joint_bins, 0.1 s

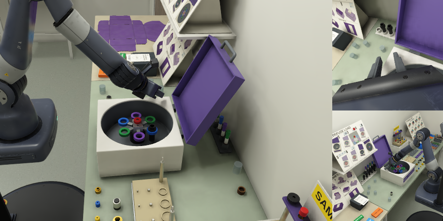R joints 8 32 106 81 34 64, 551 60 156, 56 48 -67, 65 -76 -1, 33. Torso joints 494. Base. Camera 400 -862 792, 16 78 -61, 99 -16 6

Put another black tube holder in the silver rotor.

112 126 129 138 115 132 75 128 128 128 128
